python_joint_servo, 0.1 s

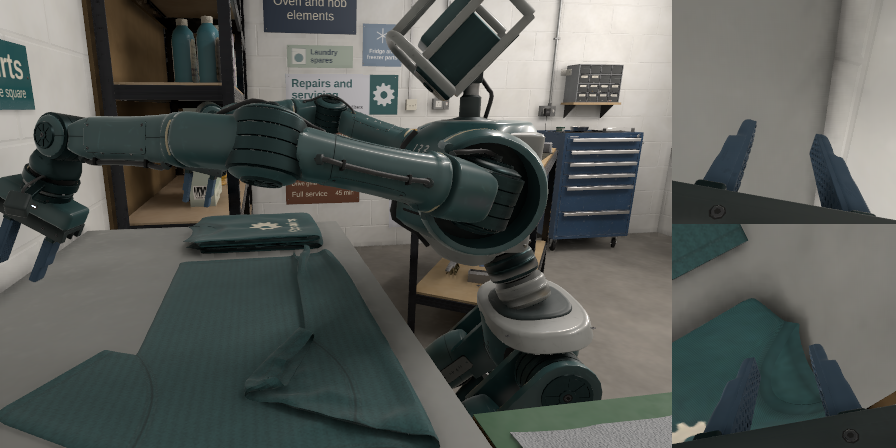R joints 113 25 -115 59 -72 76 -61, 639 -211 933, 24 -1 -97, 97 3 24, 43. L joints 107 26 -113 46 -78 62 -71, 719 277 932, 48 0 -88, 88 0 48, 47. Torso joints 260. Base. Camera 203 878 1153, 8 -97 -24, -100 -8 0
right.servo_j([1.965, 0.429, -2.012, 1.036, -1.257, 1.331, -1.062])
right.gripper.move(0.043)
left.servo_j([1.862, 0.448, -1.977, 0.800, -1.354, 1.089, -1.232])
left.gripper.move(0.047)
torso.move(0.260)
base.move(0.000, 0.000, 0.000)

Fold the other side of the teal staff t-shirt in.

right.servo_j([1.929, 0.357, -1.992, 0.981, -1.224, 1.381, -1.103])
right.gripper.move(0.034)
left.servo_j([1.858, 0.486, -1.983, 0.818, -1.338, 1.141, -1.230])
left.gripper.move(0.034)
